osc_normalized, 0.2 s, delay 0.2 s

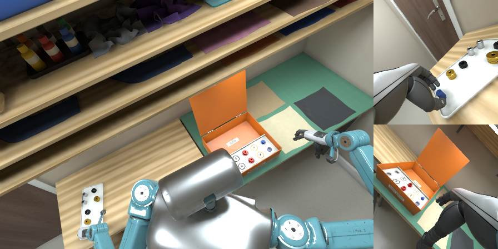R 471 -327 263, 0 0 -100, 63 78 0, 96, tips 15 -12 123, 21 106 124, 4 106 125. L -136 620 37, 7 19 -98, 44 -89 -14, 32, tips 15 -23 124, 22 -70 125, 4 -71 126. Base. Camera -56 -77 1178, 48 29 -83, 29 -94 -16

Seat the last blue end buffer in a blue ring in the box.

[0.000, 0.000, 0.000, 0.000, 0.000, 0.000, -1.00, 0.000, 0.000, 0.000, 0.000, 0.000, 0.000, 0.000, 0.000, 0.000, 0.000, 0.000, 0.000, 0.000, 0.000, 0.000, 0.34, 0.000, 0.000, 0.000, 0.000, 0.000, 0.000, 0.000, 0.000, 0.000, 0.000, 0.000, 0.000]
